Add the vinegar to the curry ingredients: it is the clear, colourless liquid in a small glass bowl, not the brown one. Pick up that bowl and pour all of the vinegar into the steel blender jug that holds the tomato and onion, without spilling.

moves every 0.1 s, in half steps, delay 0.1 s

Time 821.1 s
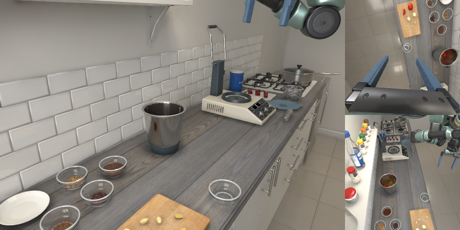C522 R548507396489599497441496581080e544475465

hold
R499512506498498501500
R496530514496496501500e498514530
R491554523493494501500e503518557
R487578534490492503500
R487594541488490505500e509548590
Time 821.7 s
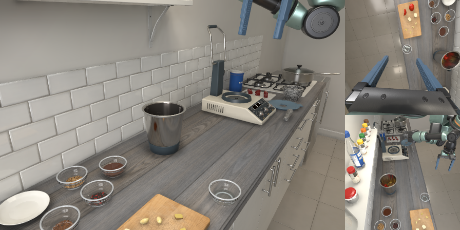C522 R547516400487599493438498579080e544478472

R487604544485488504496e520556597
R487606544485488504500
R486606543485488504490
R485606541485488507500
R486606540485486507490
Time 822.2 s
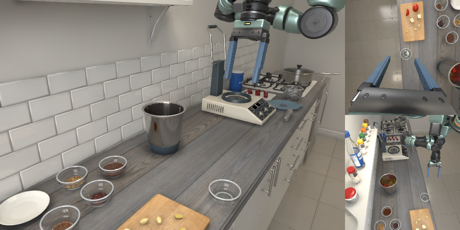C522 R543545412485596478430505571069e549497497

R488606539485486507500
R489606537486488509489
R489606537485488510500
R488608536485486510491
R488608533485486510500
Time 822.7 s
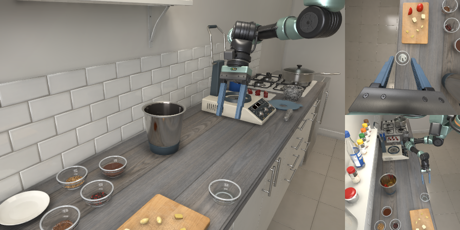C522 R539578423481589460420510559039e575527520

R488610530483486511500
R492610528483486511500
R493612524483486511500
R494604518485488513500
R495588512488490510500
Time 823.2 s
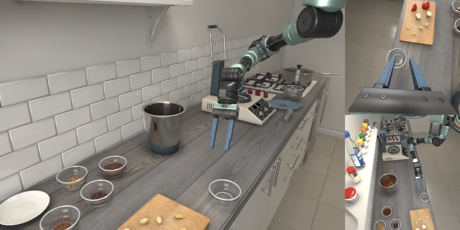C522 R537606429479580444413510548039e594537523

R498566507491492508500
R500544503494494505500
R498524501
R500510500
hold
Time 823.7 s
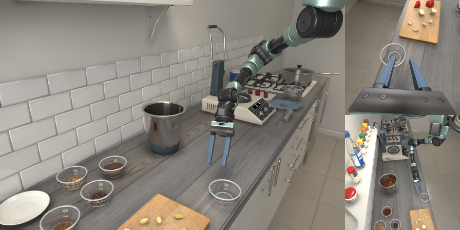C522 R536619431478575438410508542039e596541522

hold
R499500498
R494506492e498514491
R487516485
R482530478
R483542476
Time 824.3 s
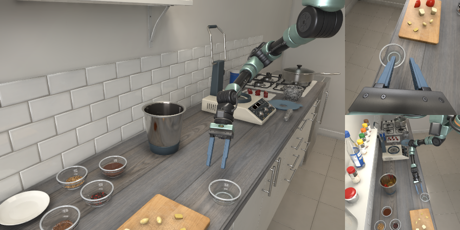C522 R535621429478575438410508542039e595544520

R487548477
R489550480
R490544482
R493536485
R495524488
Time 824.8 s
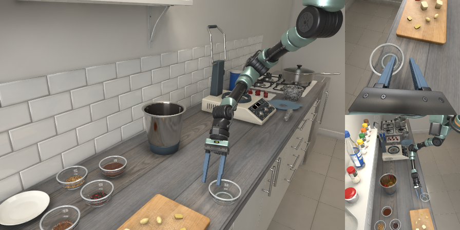C522 R531635422478575438410508542039e589553512

R496516493
R497508497
hold
hold
R500498500500500500461
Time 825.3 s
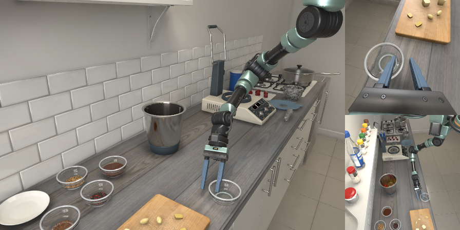C522 R530638421478575438410508542039e588554511

hold
R500500500
hold
hold
hold
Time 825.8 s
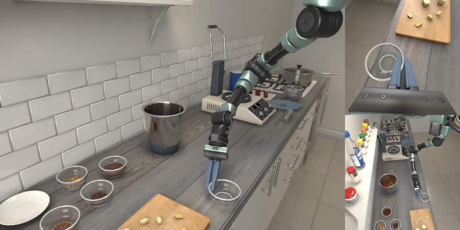C522 R530638421478575438410508542007e588554511

hold
hold
R501490502
R500476503
R498456504500502500500
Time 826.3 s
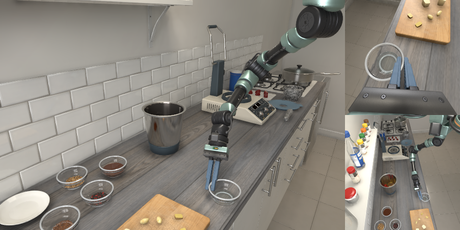C522 R530637421478575438410508542007e588554511

R501440507498504501500
R500424516498508501500e529480526
R496412521499512498500e534478526
R493408532499518498500
R487408541500524500500
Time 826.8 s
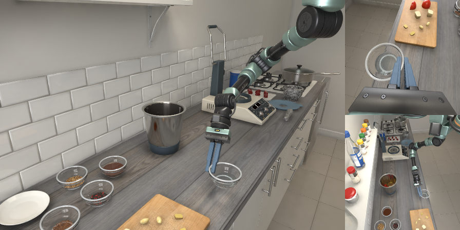C522 R530619425474575440412508548007e594549517

R482414554500528500500
R477422563499530498500
R471432572497532500500
R468442578500532500500
R464452586500530500500
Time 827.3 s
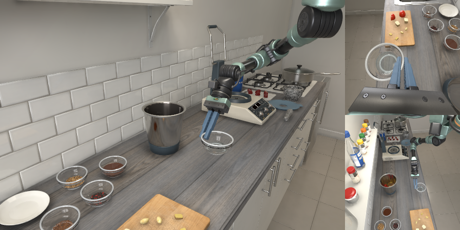C522 R523595443457575450431508572007e608539525

R461458589500528500500
R458466591500526500500
R458474591500522500500
R455480594500520500500e511486507
R455482594500518500500
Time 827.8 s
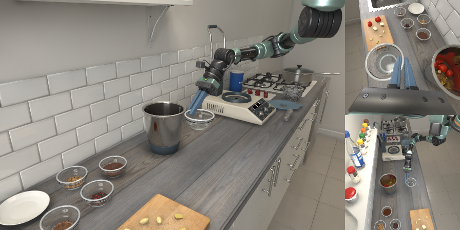C522 R512585468446576462450508586007e613533527

R455486594500516500500
R452490593498514501500
R453492591500512503500
R454494592501510502500
R454496592500508500500
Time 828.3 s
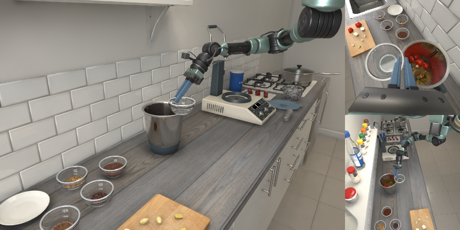C522 R499582494441575470462508592007e609529529

R453498591500506500500
R453500585
R457502580500504500500
R465502568
R472502554
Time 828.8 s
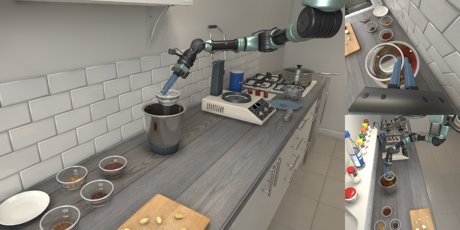C522 R486582517441575472466508594007e598529528

R479500538
R488500523
R495500512
hold
hold
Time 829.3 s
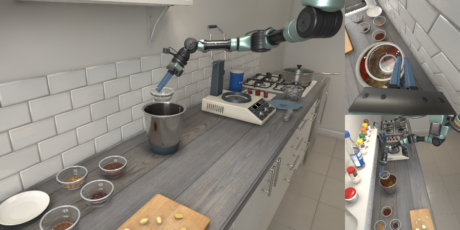C522 R482583525440575472466508594007e594529527

R497496500507496502500
R493492501515492506500
R489488499520488509500
R487486497526484513500
R486486496529484513500
